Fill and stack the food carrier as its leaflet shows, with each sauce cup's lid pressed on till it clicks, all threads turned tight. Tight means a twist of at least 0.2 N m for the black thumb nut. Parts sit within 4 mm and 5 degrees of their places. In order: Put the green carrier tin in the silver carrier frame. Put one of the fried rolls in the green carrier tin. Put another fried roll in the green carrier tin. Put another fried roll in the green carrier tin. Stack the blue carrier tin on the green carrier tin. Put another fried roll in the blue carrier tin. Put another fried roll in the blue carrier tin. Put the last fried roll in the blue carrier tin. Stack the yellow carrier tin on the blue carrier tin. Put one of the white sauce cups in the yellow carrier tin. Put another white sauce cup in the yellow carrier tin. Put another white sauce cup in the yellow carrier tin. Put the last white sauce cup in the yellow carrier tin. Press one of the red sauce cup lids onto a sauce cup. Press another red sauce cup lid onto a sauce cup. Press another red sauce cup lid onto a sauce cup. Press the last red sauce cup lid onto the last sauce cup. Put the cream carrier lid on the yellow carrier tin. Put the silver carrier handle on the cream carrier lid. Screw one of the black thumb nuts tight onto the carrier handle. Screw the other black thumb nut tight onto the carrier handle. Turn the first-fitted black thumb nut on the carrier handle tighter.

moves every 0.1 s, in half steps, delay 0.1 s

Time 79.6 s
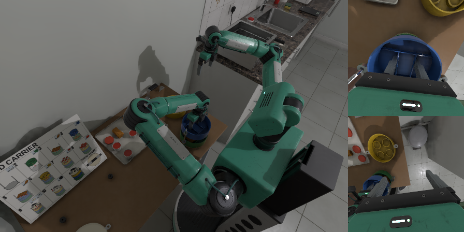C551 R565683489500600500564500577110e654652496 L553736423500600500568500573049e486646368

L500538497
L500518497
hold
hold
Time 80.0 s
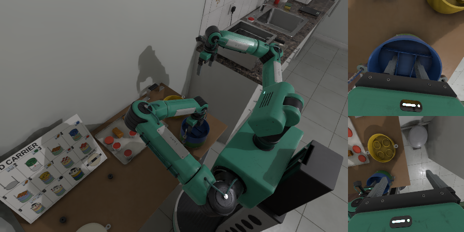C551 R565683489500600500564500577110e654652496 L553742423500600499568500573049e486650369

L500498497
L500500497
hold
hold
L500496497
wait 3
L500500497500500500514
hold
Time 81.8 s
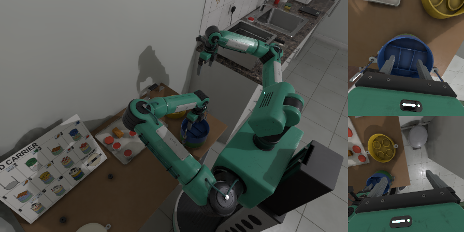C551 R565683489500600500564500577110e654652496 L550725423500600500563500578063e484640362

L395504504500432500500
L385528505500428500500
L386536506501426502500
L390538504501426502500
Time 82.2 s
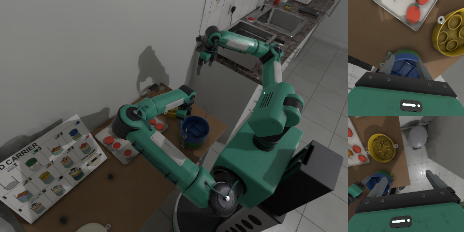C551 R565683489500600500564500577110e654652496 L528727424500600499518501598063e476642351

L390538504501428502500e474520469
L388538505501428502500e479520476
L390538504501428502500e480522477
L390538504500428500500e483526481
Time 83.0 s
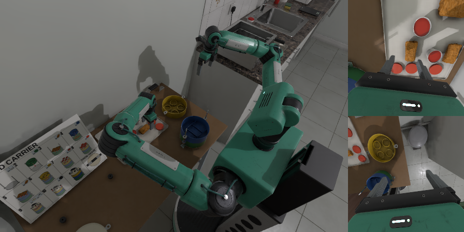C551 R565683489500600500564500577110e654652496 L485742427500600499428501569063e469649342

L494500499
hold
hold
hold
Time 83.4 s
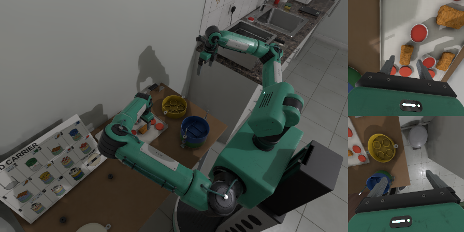C551 R565683489500600500564500577110e654652495 L481743427499600500423500564063e468650342

Re497494502 L502520499502498499488
L502542499
L500550497
L500544497
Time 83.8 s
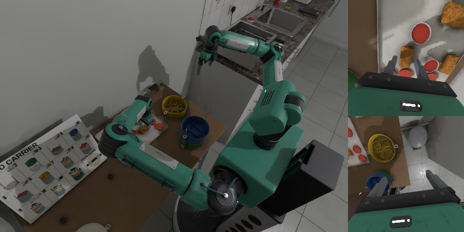C551 R565683489500600500564500577110e655651496 L482751427500600500422500563051e468654344

L500522497
L500504497
hold
hold
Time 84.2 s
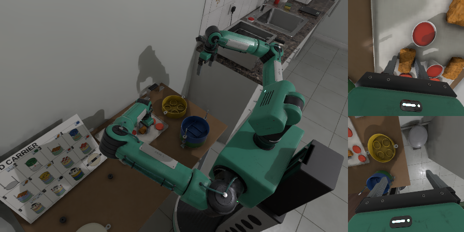C551 R565683489500600500564500577110e655651496 L482754427500600500422500563051e468656345

L500498497500500500497
L500498497500500500496
L500498497500500500497
hold
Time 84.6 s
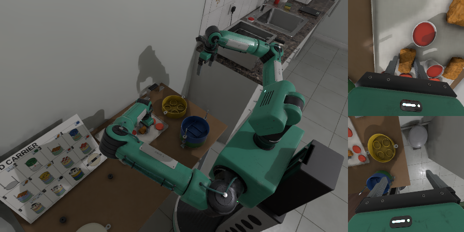C551 R565683489500600500564500577110e655651496 L482754427500600500422500563044e468656345

L500498497500500500497
hold
L500498497500500500497
hold
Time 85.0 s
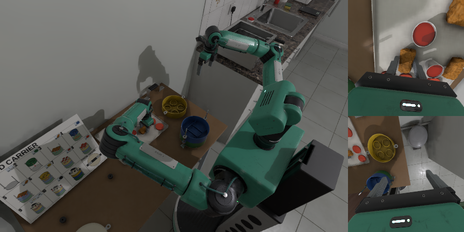C551 R565683489500600500564500577110e655651496 L482754427500600500422500563038e468656345

L500498497500500500497
hold
L500494497
L502466499502500499497
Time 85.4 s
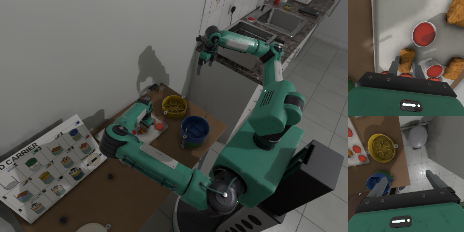C551 R565683489500600500564500577110e655651496 L482754427500600499422500563036e468656345

L506434498502502499500
L519406495500510500500
L535394493500522500497e510442487
L561402491500540500500
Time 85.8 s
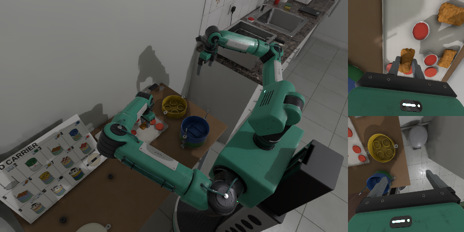C551 R565683489500600500564500577110e655651496 L486736426500600500428500569033e469645341

L587424489500554500500
L606450487500566500500
L613472487500574500500
L617488486500576500500e521492537
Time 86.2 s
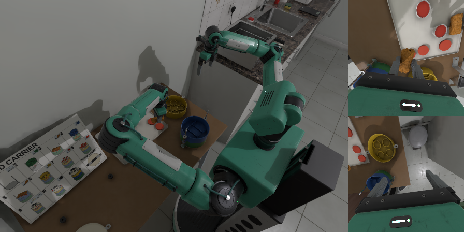C551 R565683489500600500564500577110e655652496 L507724424500600500469500595032e472639343

L620496486500576500500
L620500486500576500500
L621500483499574498500
L619498485499574498500e538506559
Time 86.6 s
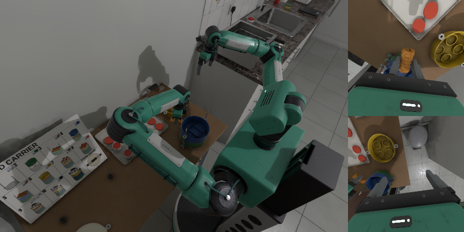C551 R565683489500600500564500577110e654651496 L534723422500600500526500596032e478638354

L613498487500572500500e543502560
L596498487500560500500
L570498489500544500500
L535500493499522498500
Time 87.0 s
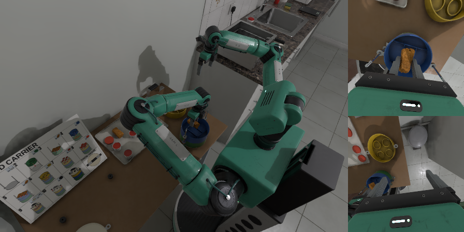C551 R565683489500600500564500577110e654651496 L553723420499600500564500577032e485638363

L509500496500506497500
hold
L500498497500500500500
hold
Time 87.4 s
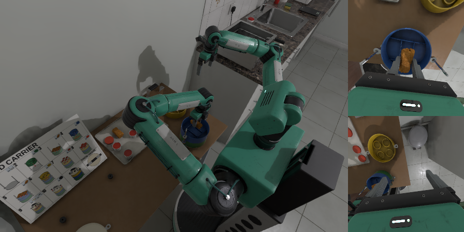C551 R565683489500600500564500577110e654651496 L556723420501600500569500573032e486639365

L500502497
L500518497500498500500
L500538497
L499550498501498502500
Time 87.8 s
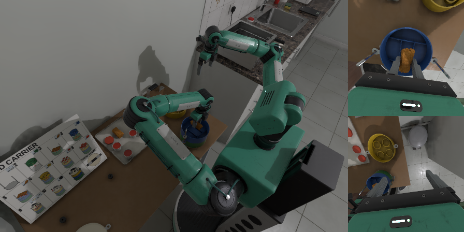C551 R565683489500600500564500577110e654651496 L556728420500600500568500573032e487642367

L498552497
L500544497
L500532497
L500516497
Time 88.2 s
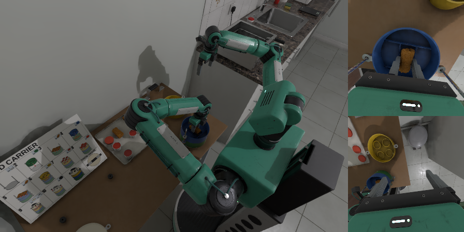C551 R565683489500600500564500577110e654651496 L556737420500600500568500574032e487646369

hold
hold
L500498497500500500540
L500498497500500500540
L500498497500500500540
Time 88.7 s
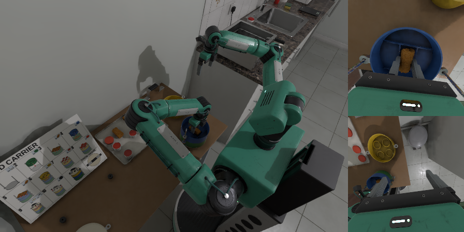C551 R565683489500600500564500577110e654651496 L556739420500600500568501574049e487648370

L500498497502500499521
hold
L500498497500500500500
L500494497
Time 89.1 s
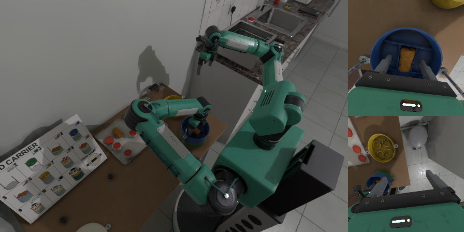C551 R565683489500600500564500577110e654651496 L556739420500600500568500574081e487648369

L500470497e504478495
L498440497
L489414496500496500500
L475402497500488500500
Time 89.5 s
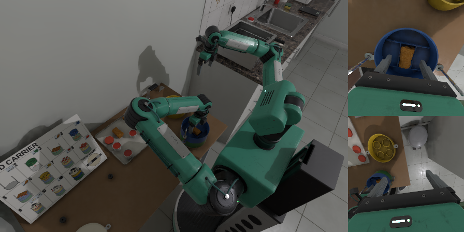C551 R565683489500600500564500577110e654651496 L556730420500600500567500574081e486640366

L448416497500478500500
L419438496500468500500
L399472496500460500500
L392502497500456500500e462500441
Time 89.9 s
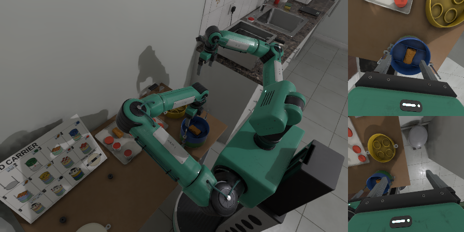C551 R565683489500600500564500577110e654651496 L542714420500600500552500586081e479635352

L392522497500456500500
L395530497500458500500
L392534497500458500500
L395532497501458502500
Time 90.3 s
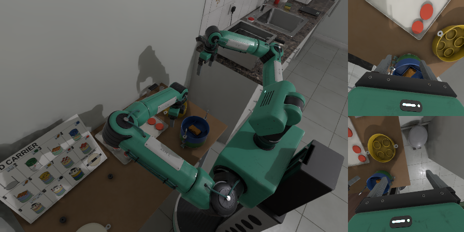C551 R565683489500600500564500577110e654652496 L518719419501600500521500598081e471639341

L395532497501458502500
L394534496500456500500e480524470
L396534496500458500500e485520477
L395532497501458502500
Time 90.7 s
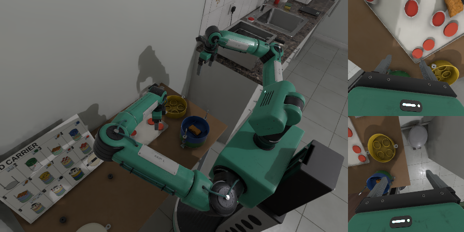C551 R565682489500600500564500577110e655651496 L497726419501600500491500600081e467643335

L392532497501458502500
L395532497501458502500
L395532497501456502500
L396532496501458502500
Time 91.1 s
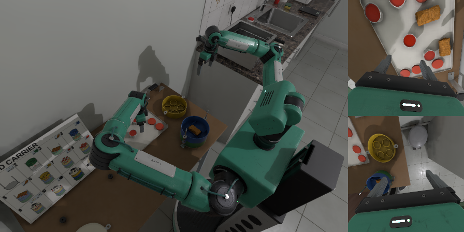C551 R565683489500600500564500577110e655652496 L471735419500600500456500590081e464650330

L396532496501460502500
L402530497500460500500e498530514
L420524498500468500500
L443516498501476502500
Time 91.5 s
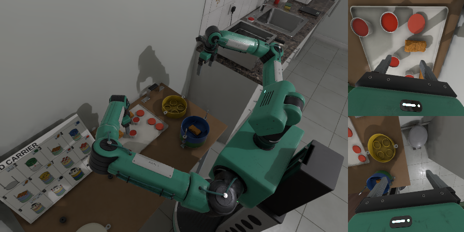C551 R565683489500600500564500577110e655652496 L451741418501600500433501574081e463655330

L472506499
hold
L502498499
hold
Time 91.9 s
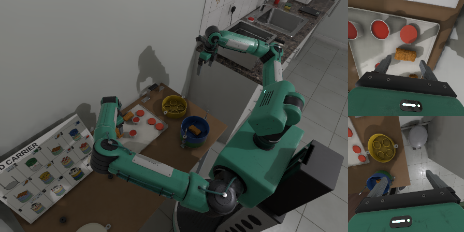C551 R565682489500600500564500577110e655652496 L443744418500600500426500567081e463658331

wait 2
L502498499
hold
L502498499
hold
L502498499500498500500
hold
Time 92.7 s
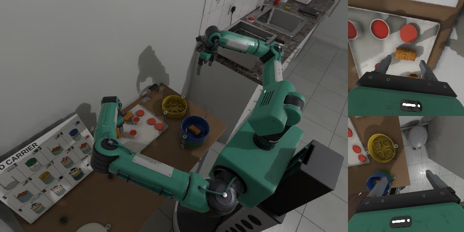C551 R565683489500600500564500577110e655652496 L443744418500600500426500567081e463658332

L500510497500498500500
L501530494500496500500
L501544494500494500500
L500544497
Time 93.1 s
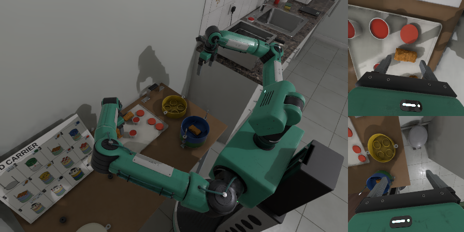C551 R565683489500600500564500577110e655652496 L443748418500600500424500565081e463661333

L502534499
hold
hold
hold
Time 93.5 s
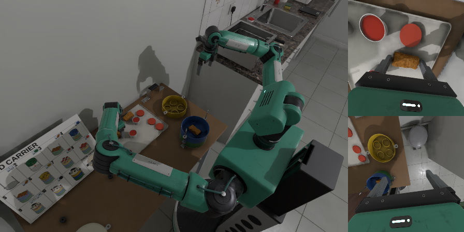C551 R565683489500600500564500577110e655652496 L443754418500600500423500564081e463663334

L500498497
L500498497500500500497
L500498497500500500496
L500498497500500500497
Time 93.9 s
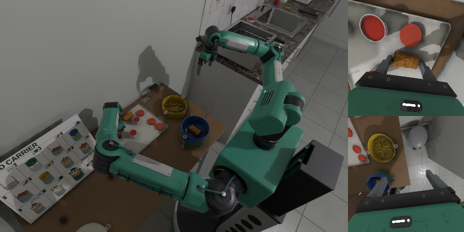C551 R565683489500600500564500577110e655652496 L443754418500600500423500564077e462663333

hold
L500498497500500500497
hold
L502498499500500500497
